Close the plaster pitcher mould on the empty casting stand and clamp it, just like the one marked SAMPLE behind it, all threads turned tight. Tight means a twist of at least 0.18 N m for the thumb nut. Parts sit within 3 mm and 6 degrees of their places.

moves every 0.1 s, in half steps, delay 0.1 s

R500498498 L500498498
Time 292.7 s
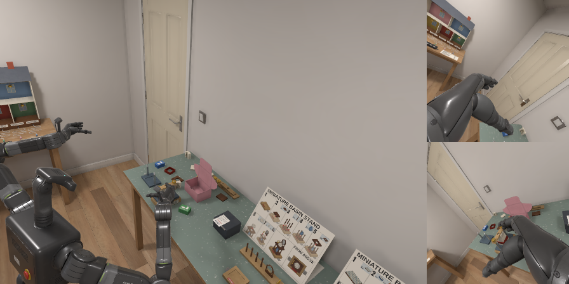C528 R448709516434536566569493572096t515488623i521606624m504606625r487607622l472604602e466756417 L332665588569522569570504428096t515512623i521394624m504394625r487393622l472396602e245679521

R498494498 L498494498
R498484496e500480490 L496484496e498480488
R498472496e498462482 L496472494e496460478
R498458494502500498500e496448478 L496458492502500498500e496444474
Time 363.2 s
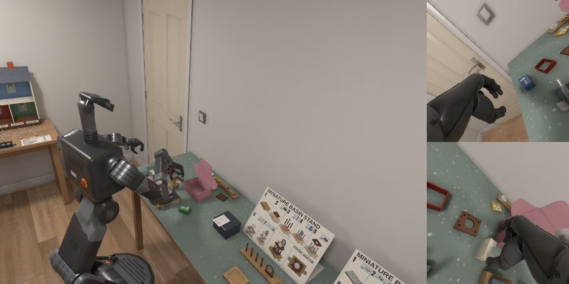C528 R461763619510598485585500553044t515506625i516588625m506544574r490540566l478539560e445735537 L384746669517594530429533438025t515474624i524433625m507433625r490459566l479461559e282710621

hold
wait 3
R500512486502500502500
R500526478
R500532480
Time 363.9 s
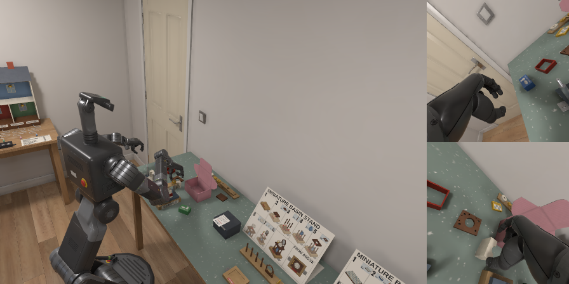C528 R461765618509599485585500553044t515506625i516588625m506544574r490540566l478539560e445736536 L384746669517594530429533438025t515474624i524433625m507433625r490459566l479461559e282710621

R500526490
R500526496
R500524498
R500516498
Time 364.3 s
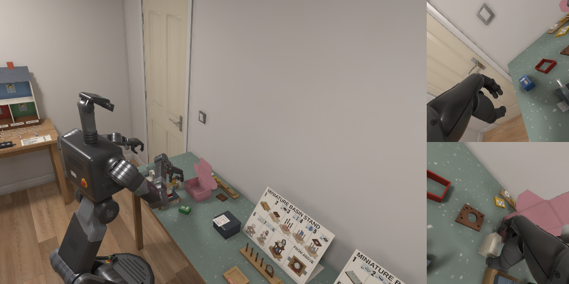C528 R461771616509599485585500553044t515506625i516588625m506544574r490540566l478539560e444738533 L384746669517594530429533438025t515474624i524433625m507433625r490459566l479461559e282710621

hold
hold
Rt500503500i500497500
Rt500509500i500492500
Rt500507500
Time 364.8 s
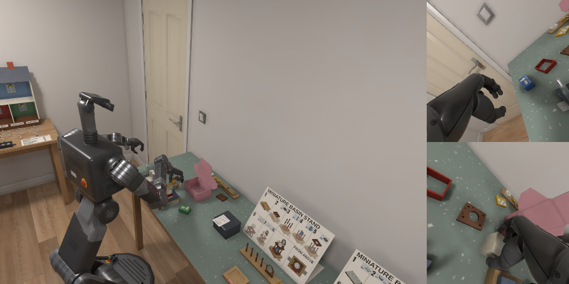C528 R461772616509599486585500553042t515508625i516586625m506544574r490540566l478539560e444739532 L384746669517594530429533438025t515474624i524433625m507433625r490459566l479461559e282710621

Ri500496500m500500499r500500499l501500499
Rt500499500m501500500r500501500l501500500
Rt500502500i500495500m500500501r500500501
Rt500503500m500500501r500500501
Rt500504500
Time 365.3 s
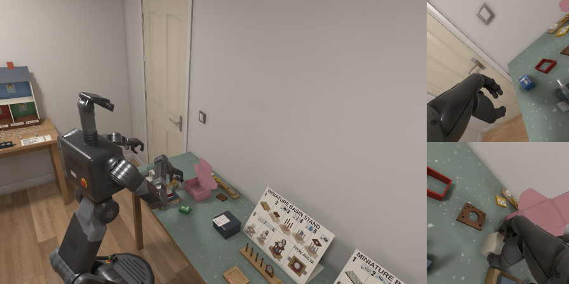C528 R461772616509599486585500553033t515513625i516579626m506543574r490540566l479539560e444739532 L384746669517594530429533438025t515474624i524433625m507433625r490459566l479461559e282710621

Rt500503500m500500499r500500499
Rt500508499i500492499m500500497r500500498l500500498
Rt501514498i501487498r500500497l500500497
Rt501515498i501486498m500500497r500500497
Rt501516498i502484498m500500497r500500497l501500497
Rm500500497r500500497
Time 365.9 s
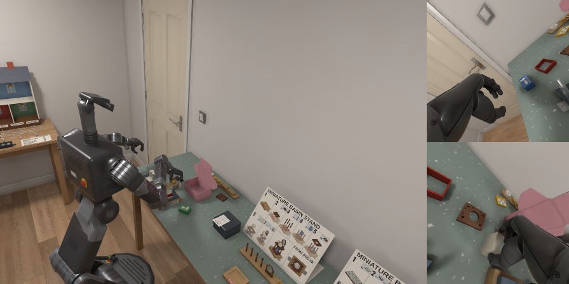C528 R461772616509599486585500553030t515515624i515577625m506544571r490540563l479539557e444739532 L384746669517594530429533438025t515474624i524433625m507433625r490459566l479461559e282710621

Ri501484497m500500497r500500497l501501498
Rm500500497r500500497l500500498
Rt501514498i501486497m500500497l500500498
R500496498t500513498i501487498m500500497r500501497l500500498 L500496498
R500478498m500500497l500501498 L500482496
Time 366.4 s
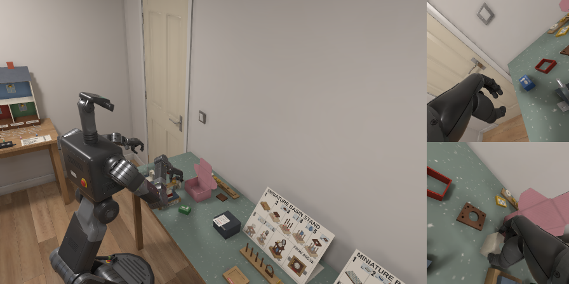C528 R461772616509599486585500553030t515515625i515577625m506544567r490540560l479540554e444739532 L384746669517594530429533438025t515474624i524433625m507433625r490459566l479461559e282710621

R500456502500498500500 L500466496500498500500
R500436514502486502500t501514498m500501498r499501498l500501499e522482514 L500460496
R498426526504472504500 L500466498
R494420532508464502500 L500478498
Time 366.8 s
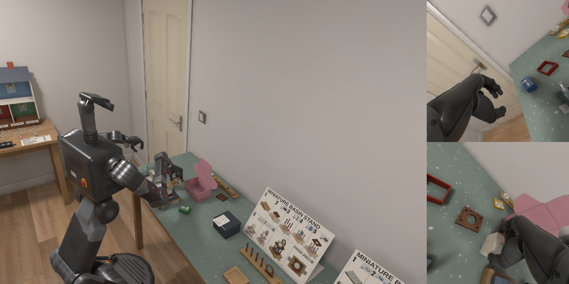C528 R460765617509599486583500556030t515515624i515577625m506544564r490541557l479541552e445737534 L384741668517594530430533437025t515474624i524433625m507433625r490459566l479461559e282709623

R484420532510462502500i502486498r500502499l500501499
R474422526512462502500
R466424520514462502500e530476506
R458426514514464500500e546466504
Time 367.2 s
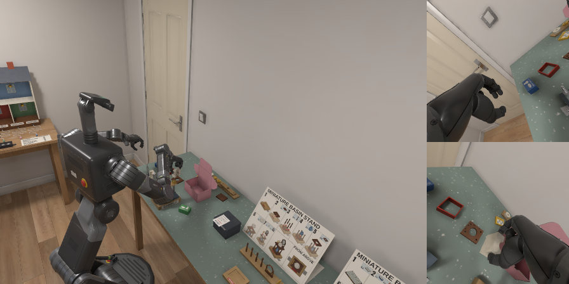C528 R457749625510599495566497575031t515515624i515577625m506545563r490543556l478542551e450733537 L384738669517594530430533437025t515474624i524433625m507433625r490459566l479461559e282708623

R452430510512464498500e550460504
R444436506510462500500e532470508
R436442504510462500500e514482510
R426448500508462500500e508484514
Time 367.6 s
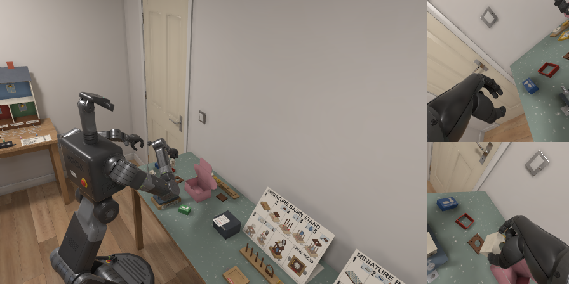C528 R448735628511599506544490589031t515515624i515577625m506545563r490543556l478542551e459726538 L384738669517594530430533437025t515474624i524433625m507433625r490459566l479461559e282707623

R420454496506462498500e516472516
R416466494502460498500e510474518
R414482492498460498500e496486520
R414504490496462498500e484500518
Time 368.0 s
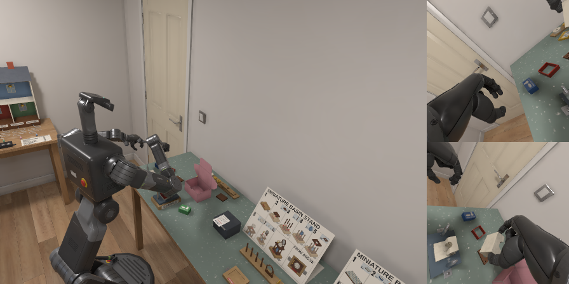C528 R431726628510599513517485597031t515515624i515577625m506545563r490543556l478542551e461721541 L384738669517594530430533437025t515474624i524433625m507433625r490459566l479461559e282707623

R416520490494462496500
R426542492494462496500
R440560494492462494500
R458574496492464494500
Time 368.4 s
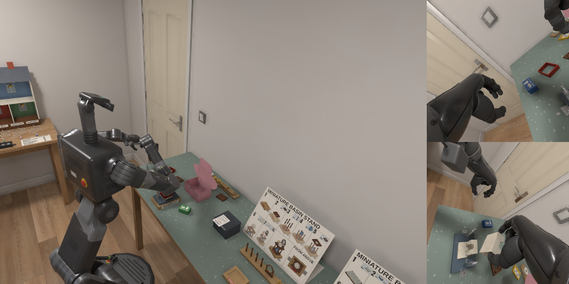C528 R414730627509599512490489599031t515515624i515577625m506545563r490543556l478542551e457722544 L384738669517594530430533437025t515474624i524433625m507433625r490459566l479461559e282708623

R472580498492464494500
R484586502494462494500
R494586504494462492500
R502580504496466494500
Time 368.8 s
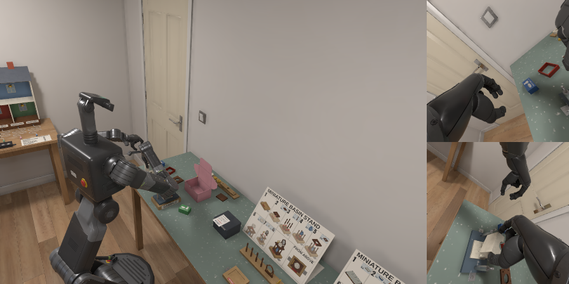C528 R407747627512599509464496593031t515515624i515577625m506545563r490543556l478542551e456725541 L384738669517594530430533437025t515474624i524433625m507433625r490459566l479461559e282708623

R506570504498470496500
R506552502500478498500t500514498
R504532500502484498500
R502514498
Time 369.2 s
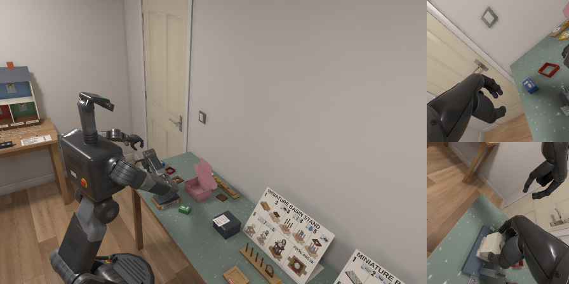C528 R408762628514599509445500583031t515515624i515577625m506545563r490543556l478542551e457726539 L384738669517594530430533437025t515474624i524433625m507433625r490459566l479461559e282708623

R502504498500498500500
hold
hold
hold
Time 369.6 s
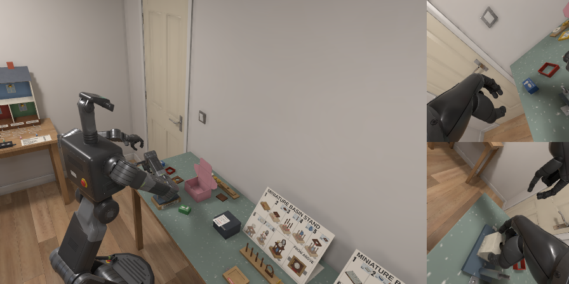C528 R408764628514599510442500581031t514515624i515577625m506545563r490543556l478542551e457727539 L384738669517594530430533437025t515474624i524433625m507433625r490459566l479461559e282708623

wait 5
R502500498
R504504498500502502500
R504508498
R502510500
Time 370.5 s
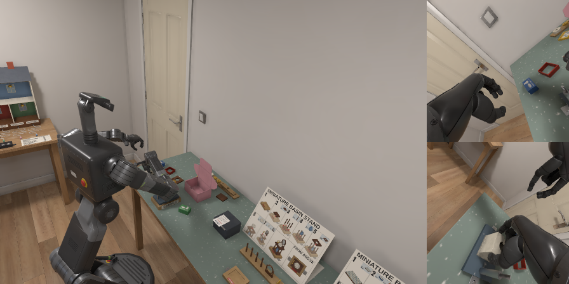C528 R409765628513599509442500582031t514515624i515577625m506545563r490543556l478542551e457727539 L384738669517594530430533437025t515474624i524433625m507433625r490459566l479461559e282708623

R502508500
R504504500
R506500500
R506498502
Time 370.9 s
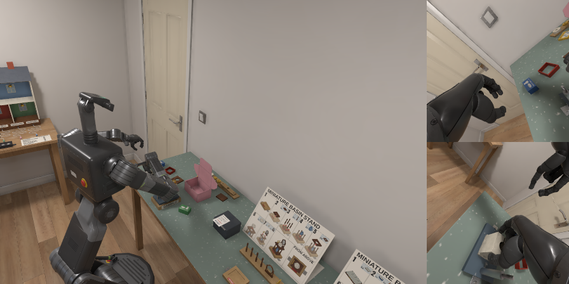C528 R409767629513599509443500582031t514515624i515577625m506545563r490543556l478542551e457727538 L384738669517594530430533437025t515474624i524433625m507433625r490459566l479461559e282708623

R504498500
R502500500
hold
hold
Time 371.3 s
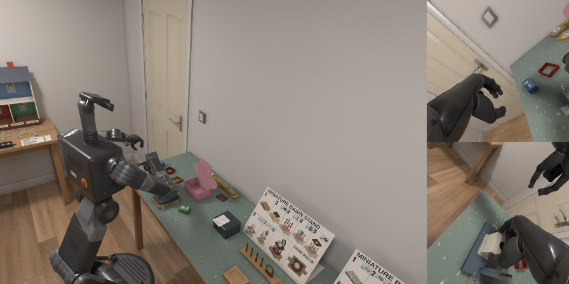C528 R410767629513599509443500582031t514515624i515577625m506545563r490543556l478542551e457727538 L384738669517594530430533437025t515474624i524433625m507433625r490459566l479461559e282708623

Rt501511498i501489498
Rt500504500i500496500 L500498498
Rt500499500i500501500
Rt500499500
Rt500499500i500502500
Rt500498500i500502500
Rt500495500i500505500m500500501r500499501l500500501
Ri500506500m500499505r500498504l500498504
Rt501497500i500504500m500498507l500499503
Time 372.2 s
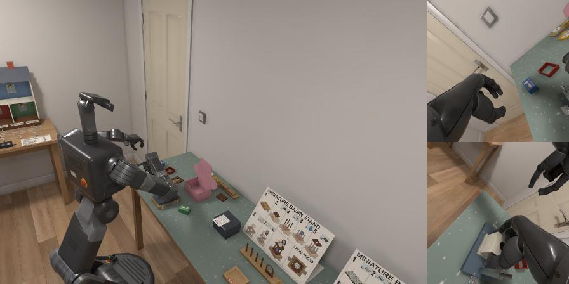C528 R410767629513599509443500582038t514510624i515582626m506545564r490542556l478542551e457727538 L384738669517594530430533437025t515474624i524433625m507433625r490459566l479461559e282708623

Rm500499507r500499507l501498505
Rm500500506r500499505l500500503
Rr500499504l500500503
Rm500500503r500500502l500500502
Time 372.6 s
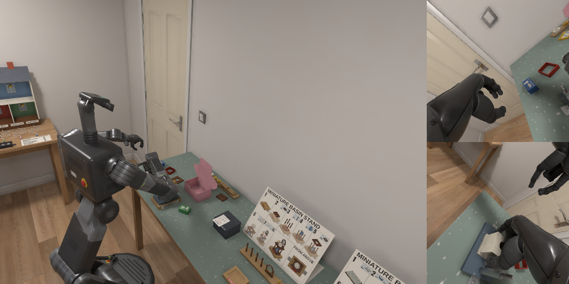C528 R410767629513599509443500582041t515508624i515585626m506543572r490540563l478540557e457727538 L384738669517594530430533437025t515474624i524433625m507433625r490459566l479461559e282708623

Rr500500502
Rm500500501r500500502
R500496498l501500501
R498480496
R496458492
R500430484506510500500l500499501
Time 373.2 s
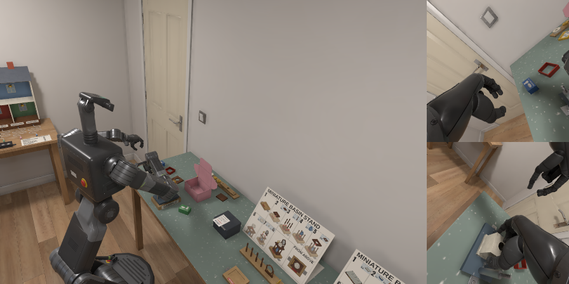C528 R409765629513599510443499582041t515508624i515585626m506543574r490540566l479540559e457727539 L384738669517594530430533437025t515474624i524433625m507433625r490459566l479461559e282708623

R508410474510520502500 L502498496t500502500i500497500m500497500
R526406462514526506500 L516502496500498502500t500508500i500492500m500492500
R548412454518526508500 L534508494498496504500t500513500i500487500m500487500
R568426446520526510500 L560518492496494506500t500517500i500484500m500484500
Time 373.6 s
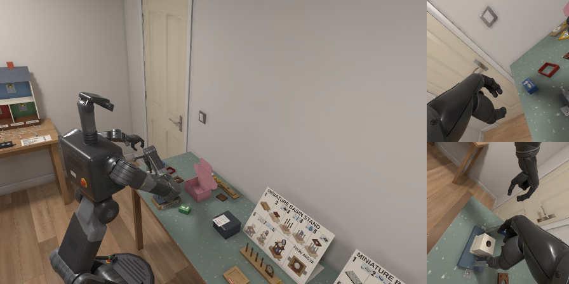C528 R412747624512598516454491589041t515508624i515585626m506543574r490540566l478539560e461726536 L386739668516594530430532436035t515478624i524428625m507428625r490459566l479461559e283709623

R580440444522526512500 L582526490494492506500t500518500i500483500m500483500
R588454442520526512500e546500408 L594532488494492504500
R592462442518526510500 L596536488494490502500
R594468442514528508500 L594538488496490500500
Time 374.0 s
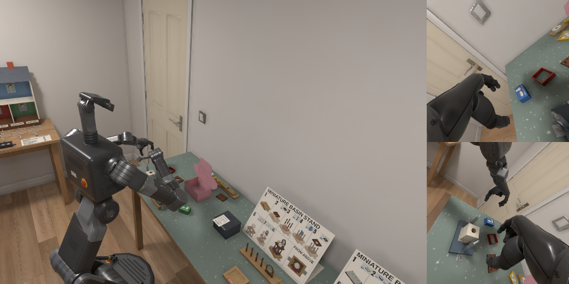C528 R429735613508595529473475593041t515508624i515585626m506543574r490540566l478539560e470726519 L402745667511596527433527431072t515497624i524410625m507410625r490459566l479461559e301721625

R594476444510528506500 L594538488496490500500
R596480444504528504500 L594540490494490506500
R594486446502528502500 L594540490492490514500
R596492446498528498500 L592542490492488522500
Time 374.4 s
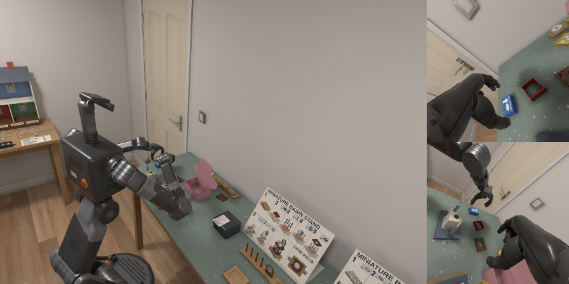C528 R449731602511594533493468595041t515508624i515585626m506543574r490540566l478539560e477724500 L422754665506597523437522425074t515498624i524409625m507409625r490459566l479461559e324729624

R598496447496530498500 L590544490492488526500
R596498448494530498500 L576544492492490526500e618474489
R594502448496530496500 L562542494494490522500
R594508450496528496500 L538536498496492516500
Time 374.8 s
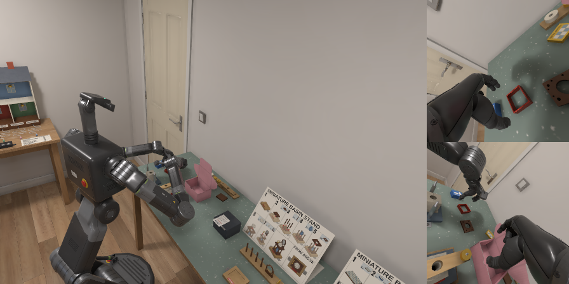C528 R470730591518595527512470595041t515508624i515585626m506543574r490540566l478539560e481718486 L439764663487598516441505420074t515498624i524409625m507409625r490459566l479461559e350727621

R594516450498528498500 L520528496498496510500
R592522452502528500500 L504516500
R588530452504528500500
R578540458506526500500
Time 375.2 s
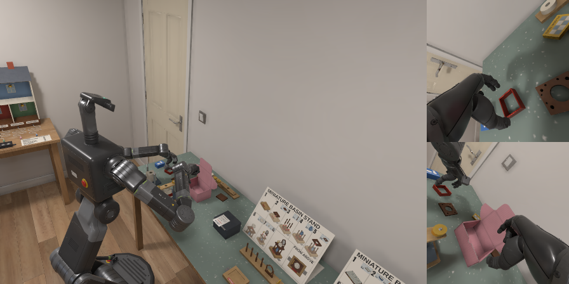C528 R490735581523594523531470590041t515508624i515585626m506543574r490540566l478539560e481713473 L443769663480597515443501418074t515498624i524409625m507409625r490459566l479461559e361724619

R562548468508522502500
R538546480506516502500e486506478
R516536490504512500500
R502518498
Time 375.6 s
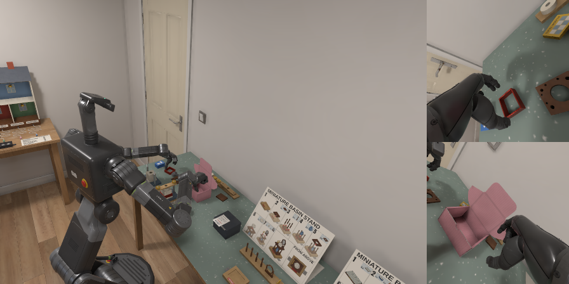C528 R502744575525594524544467584041t515508624i515585626m506543574r490540566l478539560e478712465 L443769663480597515443501418074t515498624i524409625m507409625r490459566l479461559e360724619

hold
hold
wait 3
R496496502 L496498502
hold
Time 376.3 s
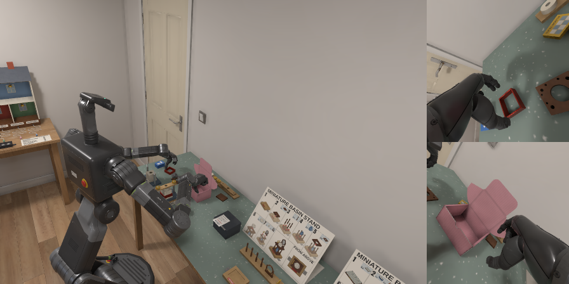C528 R502746575526594524545466583041t515508624i515585626m506543574r490540566l478539560e477714464 L443769663480597515443501418074t515498624i524409625m507409625r490459566l479461559e360724619

hold
R496498500
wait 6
L496514498498498500500
L496528498
